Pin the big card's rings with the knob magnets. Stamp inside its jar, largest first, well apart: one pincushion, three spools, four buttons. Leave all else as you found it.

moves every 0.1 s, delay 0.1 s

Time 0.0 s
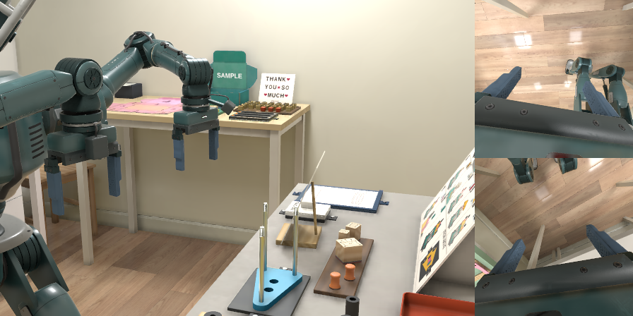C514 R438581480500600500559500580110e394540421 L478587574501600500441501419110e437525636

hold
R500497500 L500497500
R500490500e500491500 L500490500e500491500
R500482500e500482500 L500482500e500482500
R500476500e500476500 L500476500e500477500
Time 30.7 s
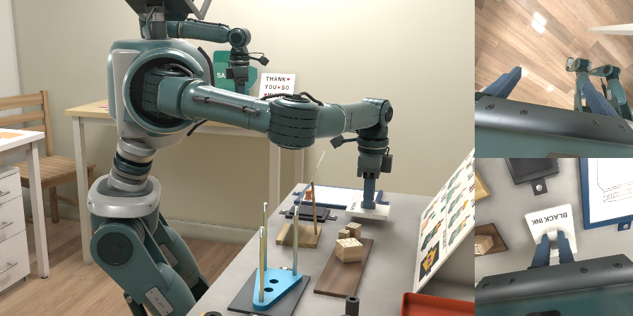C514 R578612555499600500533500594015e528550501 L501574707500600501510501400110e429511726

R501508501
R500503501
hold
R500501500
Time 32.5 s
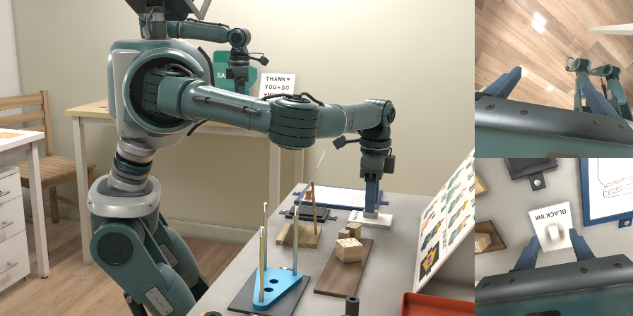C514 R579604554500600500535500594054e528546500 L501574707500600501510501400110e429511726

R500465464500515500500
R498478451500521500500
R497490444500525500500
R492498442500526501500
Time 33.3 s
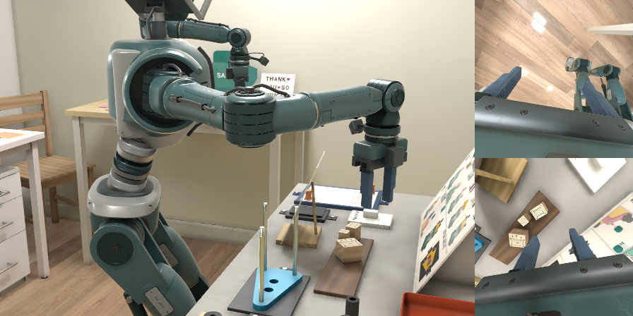C514 R569594513500600500586500552054e503542477 L501574707500600501510501400110e429511726

R462503461499524500500
R470508470499518500500
R482515483500510501500
R493515493500504501500
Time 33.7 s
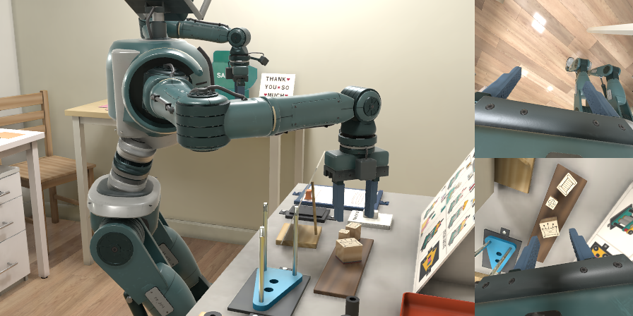C514 R556597501500600500596500528054e488542470 L501574707501600501510501400110e429511726

R498509498
hold
hold
hold
R501508500
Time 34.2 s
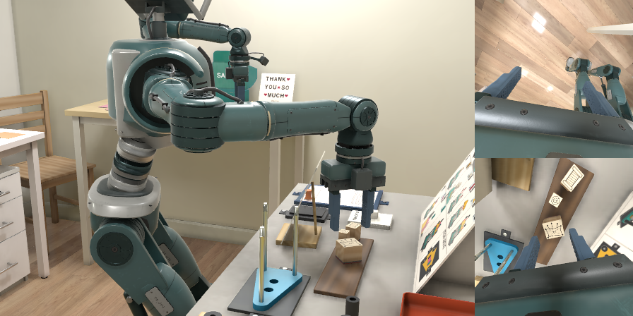C514 R556599500500600500596500527054e488542470 L501574707500600501510501400110e429511726

R501517500
R500524500
R500526500
R500523500
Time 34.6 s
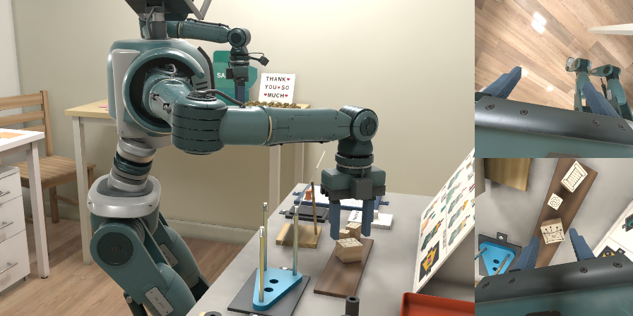C514 R556607500500600500596500527054e488544470 L501574707500600501510501400110e429511726

R500517500
R500510500
hold
hold
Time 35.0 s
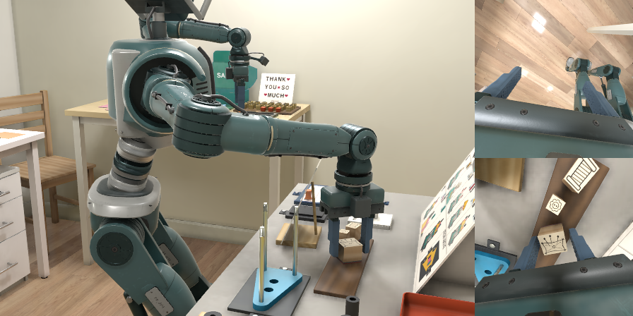C514 R556613500500600500596500527054e489545470 L501574707500600501510501400110e429511726

hold
R500500500500500500460
R500500500500500500460
R500500500500500500460
R500500500500500500460
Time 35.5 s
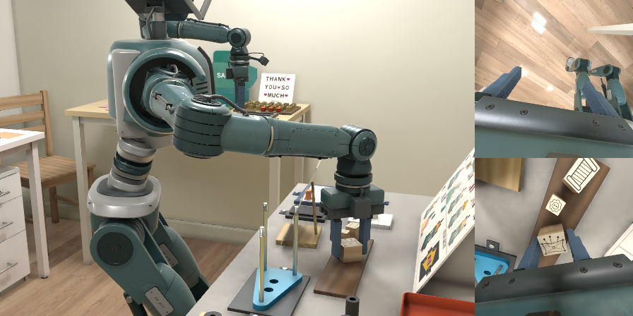C514 R556613500500600500596500527038e489545470 L501574707500600501510501400110e429511726

hold
hold
R500495500
R500487500
R502473504500503500500
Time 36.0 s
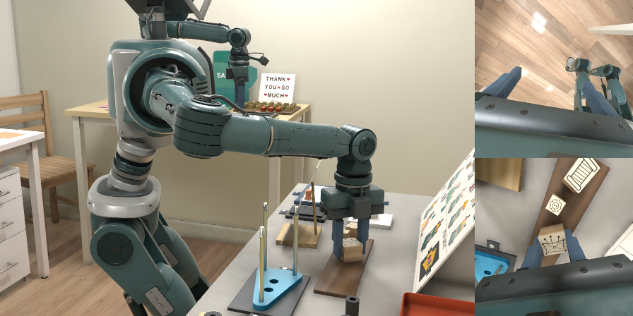C514 R556612500500600500596500527037e489544470 L501574707500600501510501400110e429511726

R506460511500508500500
R512458523500517500500e518493505
R520468536500527500500e531493511
R525482546500534500500
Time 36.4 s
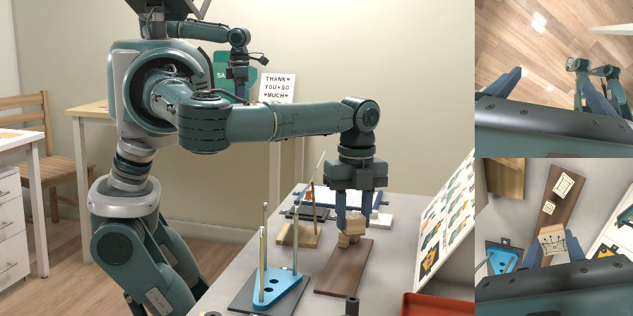C514 R559597507500600500600500510037e495542473 L501574707500600501510501400110e429511726

R527493551500537500500
R524498553501539500500
R520500555501540500500
R513501557500541500500
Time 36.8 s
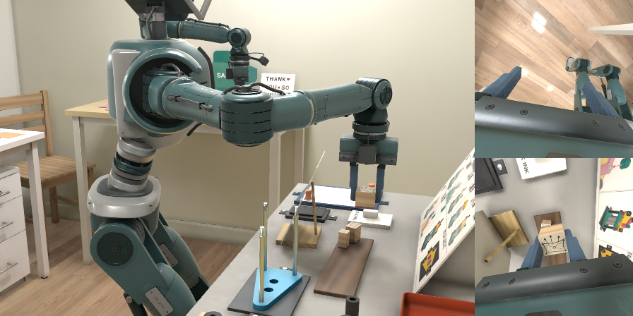C514 R570594528500600500590500457037e513542484 L501574707500600501510501400110e429511726

R506501559500541500500
R497500558500541500500e527498527
R490500556500541500500
R479499548500542500500
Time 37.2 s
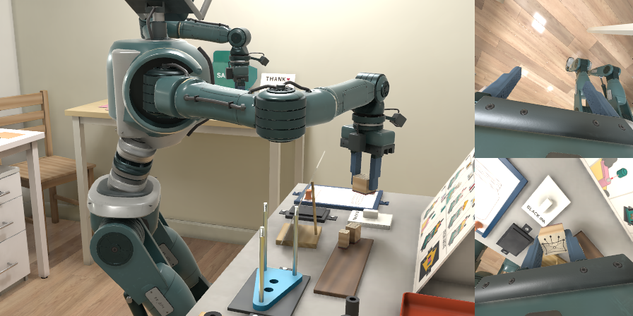C514 R571594552500600500552500414037e525542496 L501574707500600501510501400110e429512726

R465500537500544500500
R454503521500543500500
R448509509500540500500
R454521501501533500500
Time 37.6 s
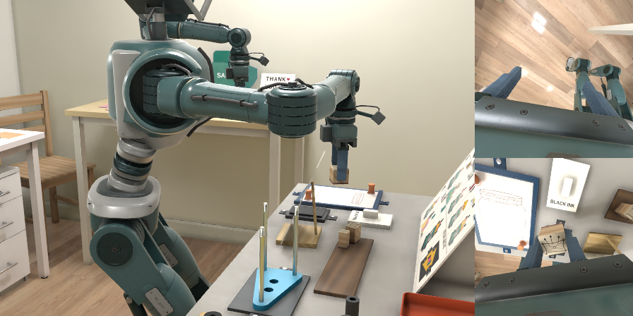C514 R558594565500600499501499400037e527543498 L501574707500600501510501400110e429512726

R469537499501522501500
R484540499500512501500
R494531500
R499518500
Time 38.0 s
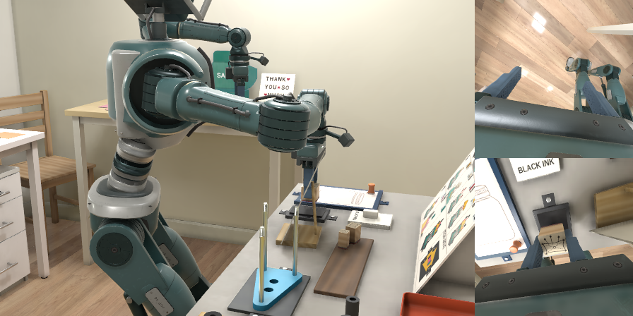C514 R544608566500600500467500406037e523550494 L501574707500600501510501400110e429512726

R500511500
R500509500
R500509500
R500511500
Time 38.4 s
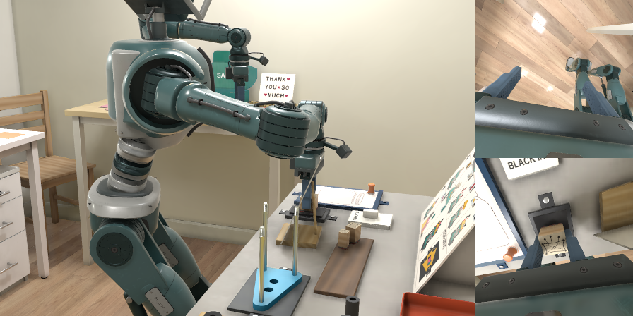C514 R544611566500600500467500406037e523551494 L501574707501600501510501400110e429512726

hold
hold
R500507500
R500502500
R500496500
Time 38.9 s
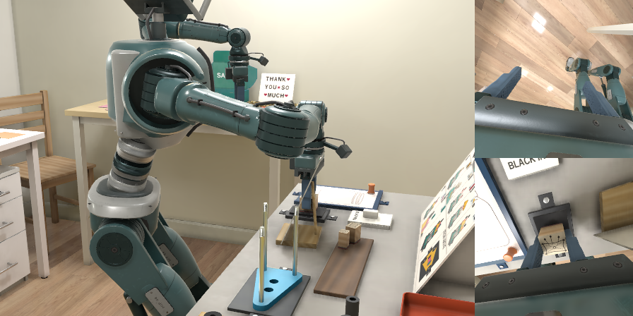C514 R544611566500600500466500406037e523551494 L501574707500600501510501400110e429512726

R502489503e503491502
R508484514
R516486527
R524492539
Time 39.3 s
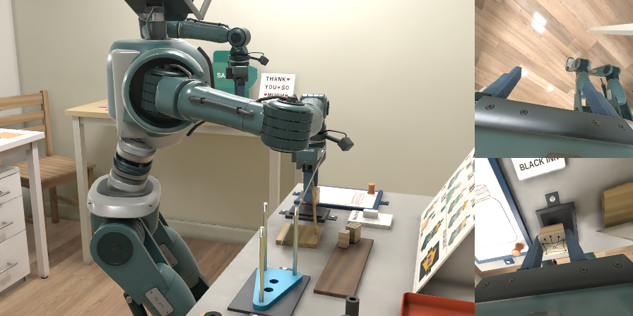C514 R547607571500600500467500406037e527549499 L501574707501600501510501400110e429512726

R528497545
R527504545
R523510538
R515516524
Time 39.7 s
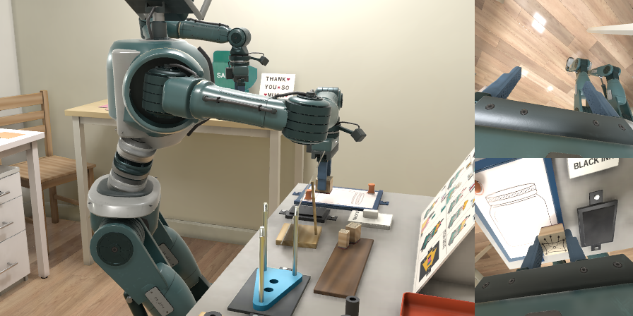C514 R558608589500600499467499406037e537550518 L501574707500600501510501400110e429511726

R507518510
R502515502
R500510500
hold
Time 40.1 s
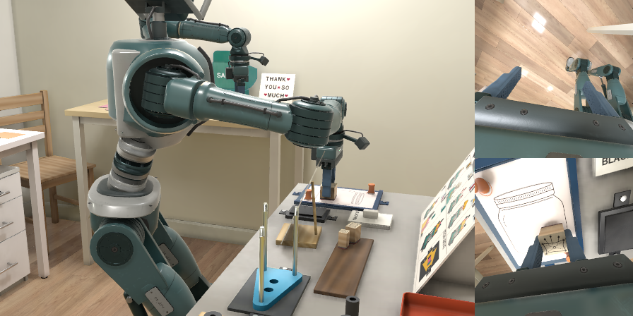C514 R559613592500600500466500406037e537553521 L501574707500600501510501400110e429511726

hold
hold
R500498499
R500491499
R500476497500498500500
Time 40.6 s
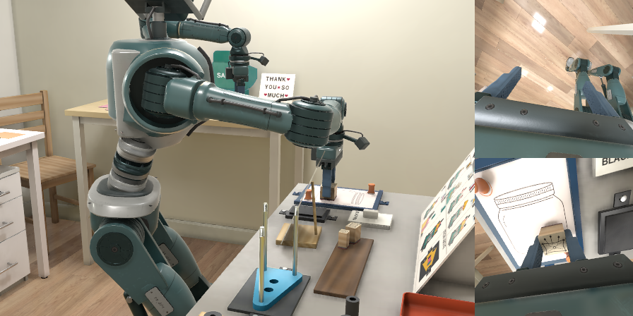C514 R559613591500600500467500406037e537553521 L501574707500600501510501400110e429511726

R501462492500495500500
R505458480500487500500
R508462467500479500500
R510474455500472500500
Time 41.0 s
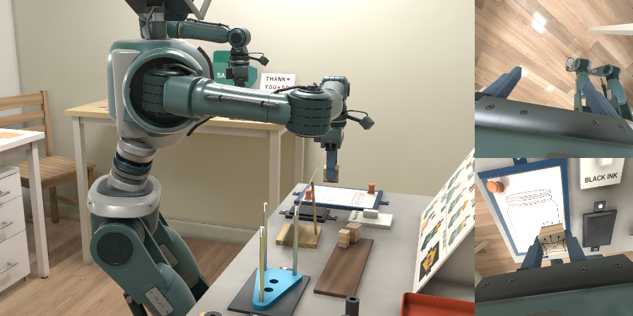C514 R561596584500600500484500401037e536545514 L501574707500600501510501400110e429512726

R512486449500468500500
R513495445499465500500
R513498445499464500500
R513500445500464500500
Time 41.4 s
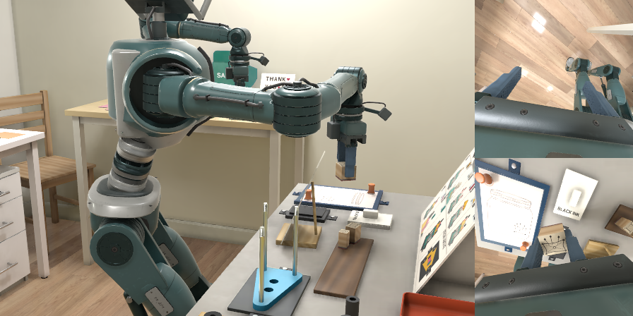C514 R567592562500600500532500405037e527543498 L501574707500600501510501400110e429512726

R512500445500464500500
R509500444500463500500e475497473
R505500444499462500500e474495474
R498500444500462499500
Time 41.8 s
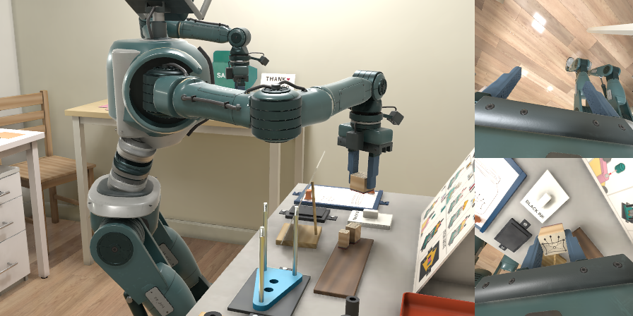C514 R570592541500600500570500429037e520542489 L501574707500600501510501400110e429511726

R491500444500462500500
R484500446500462500500
R479502448499462500500
R475506451499463500500
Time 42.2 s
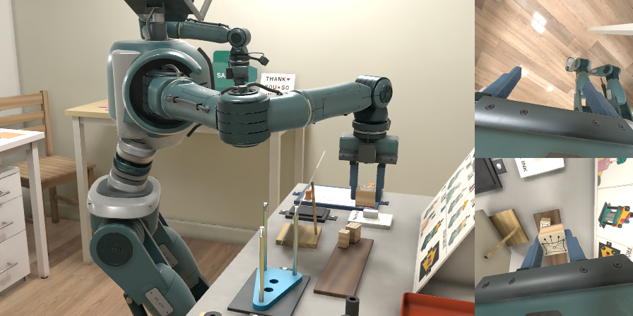C514 R565593516500600500598500482037e501542476 L501574707500600501510501400110e429512726

R474513454500466500500
R479527463500472500500
R484539473500480500500
R491540485499488500500
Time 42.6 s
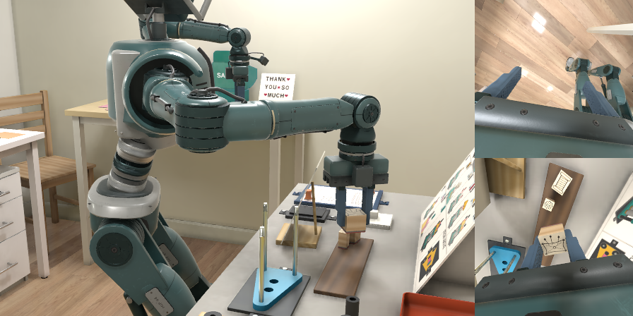C514 R556603500500600500598500522037e487543470 L501574707500600501510501400110e429512726

R497532493
R500521499500499500500
R500512500
R500505500
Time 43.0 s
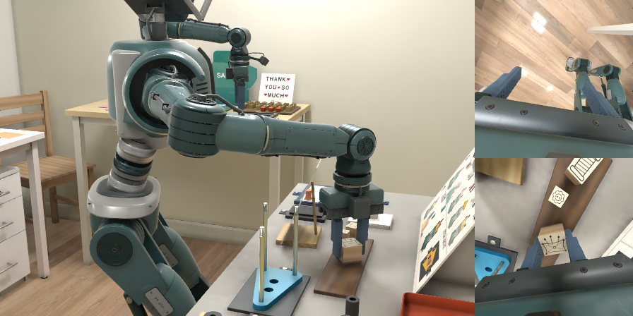C514 R555613498500600500596500526037e487544470 L501574707500600501510501400110e429512726

hold
hold
R500501500500500500516
hold
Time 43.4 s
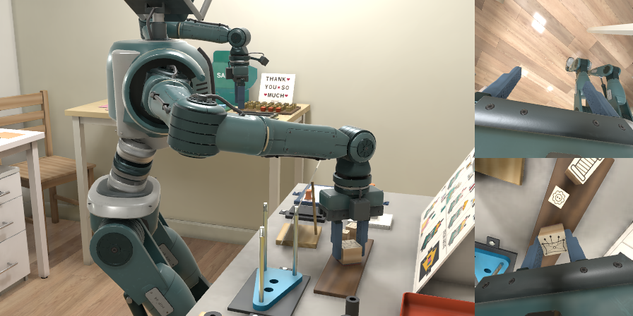C514 R555613498500600500596500526038e487544470 L501574707500600501510501400110e429512726

hold
hold
R500499500
R500492500
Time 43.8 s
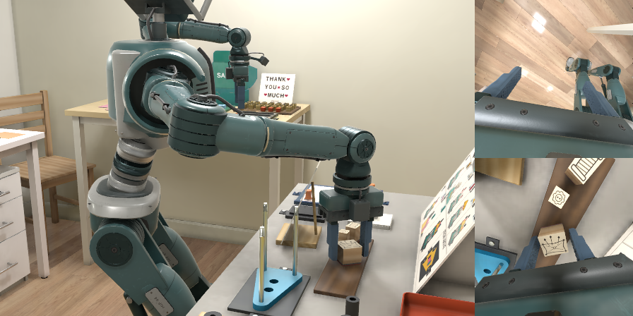C514 R555613498500600500596500526053e487544470 L501574707500600501510501400110e429512726

R500483500
R500471501
R500461502500501500500
R503454507500507500500
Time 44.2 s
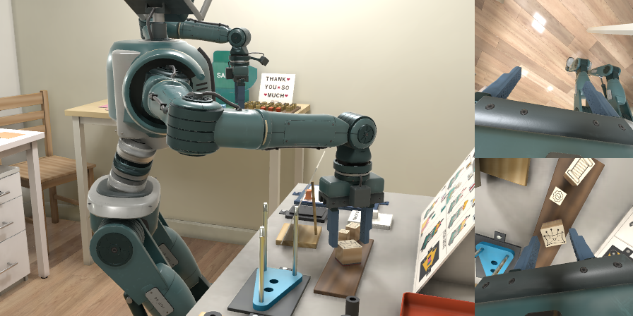C514 R555602498501600500597499526053e486543469 L501574707500600501510501400110e429512726

R505453514500515501500e510492502
R508464525500526501500e519493505
R510478533500535500500e524496507
R511492537500539500500e528500510
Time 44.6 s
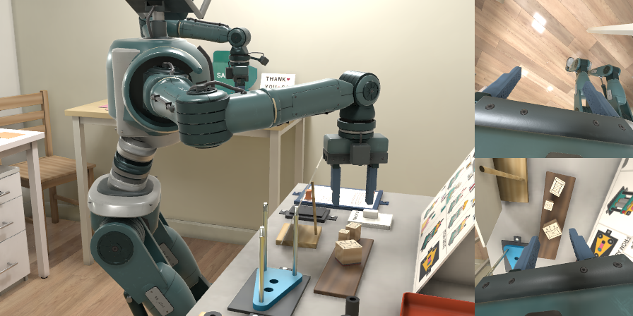C514 R558587508500600500600500492053e493540472 L501574707500600501510501400110e429511726

R511502536500539500500e526501510
R509518531500534501500e522503510
R507531524500526501500e516506508
R504532513500515500500
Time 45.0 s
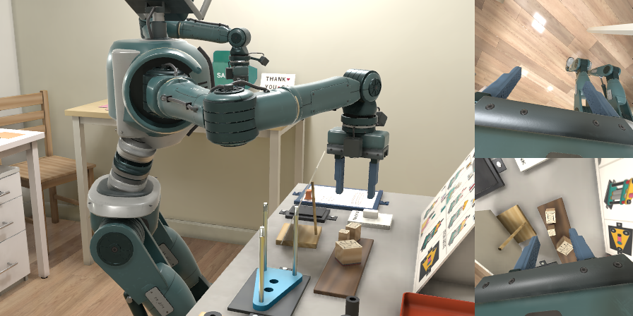C514 R562593521499600499585500447053e502542476 L501574707500600501510501400110e429512726

R502524505501506499500
R500512501
R500504500500500500500
hold
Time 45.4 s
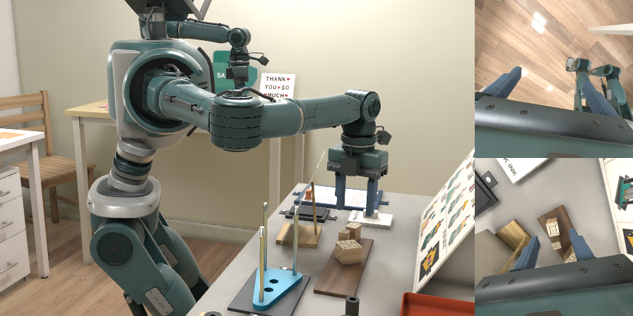C514 R562599522500600500582500442053e503543477 L501574707500600501510501400110e429512726

hold
R500508500500501500483
R500517501500502500500
R500524501
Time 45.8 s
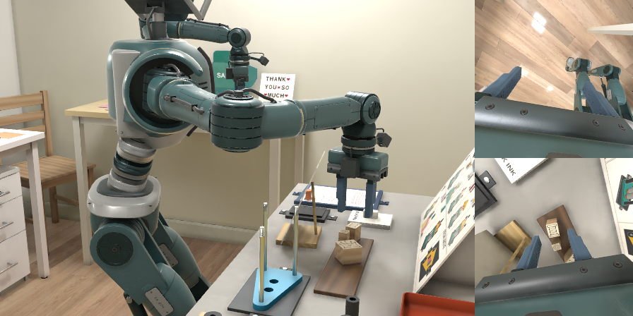C514 R562603522500600500581500441039e503544477 L501574707500600501510501400110e429512726

R500526500500501500500
R500523500
R500518500
R500510500
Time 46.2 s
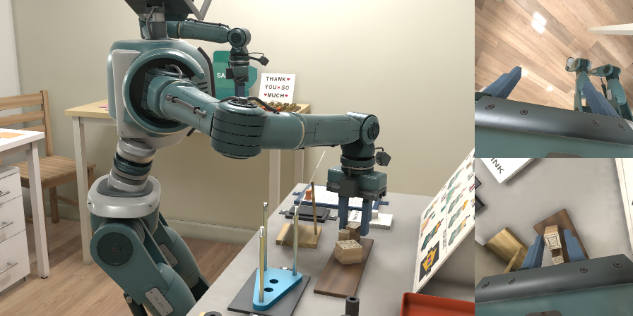C514 R562612522500600500580500441036e504547477 L501574707500600501510501400110e429512726

hold
hold
hold
R500499500500500500464
hold
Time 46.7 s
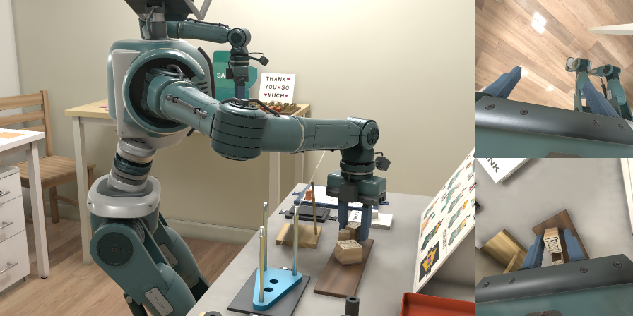C514 R562613522500600500580500441033e504547477 L501574707500600501510501400110e429512726

hold
hold
hold
hold
R500496500
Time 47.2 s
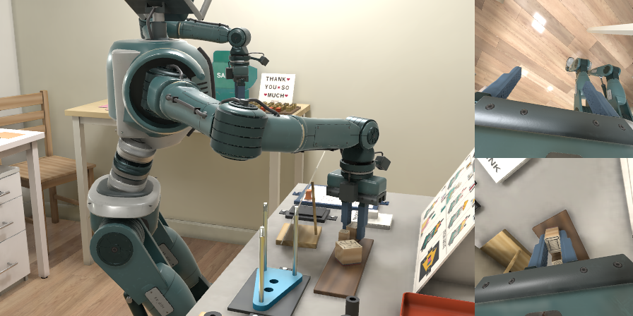C514 R562613522500600500580500441021e504547477 L501574707500600501510501400110e429512726

R500489500
R502477503500502500500
R506465508500505500500
R513464518500511500500
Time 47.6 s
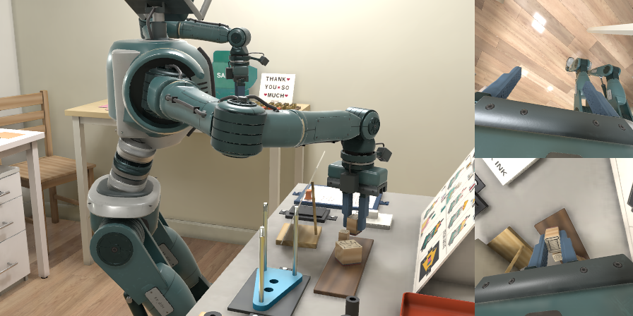C514 R563606523500600500579500439021e504546477 L501574707500600501510501400110e429512726

R522476531500519500500
R524489543500526500500e537495527
R519496551500529500500e537498531
R508499553500530500500e531500529
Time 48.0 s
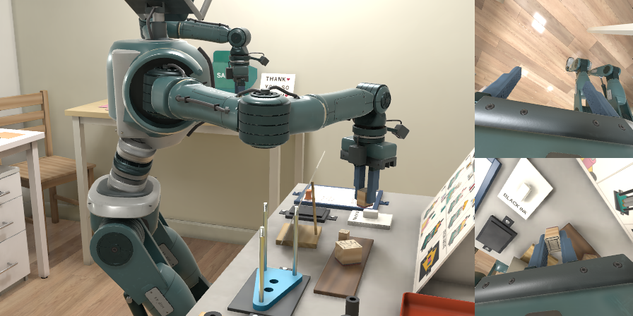C514 R571598537500600500558500419021e514544485 L501574707500600501510501400110e429512726

R497501554500530500500
R485500551500531500500
R474500546500533500500
R462501533500533500500
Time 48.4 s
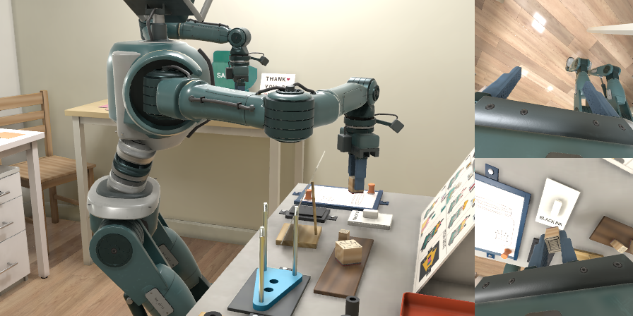C514 R566597561500600499512499401021e527544498 L501574707500600501510501400110e429512726

R452503517501532500500
R451511505501528500500
R459525499500522501500
R474532499500515501500
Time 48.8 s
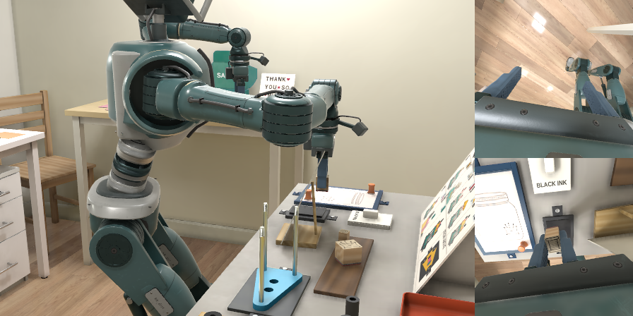C514 R548602565500600500473500404021e524547495 L501574707500600501510501400110e429512726

R488528499
R497520499500502500500
R499513499
R500509500
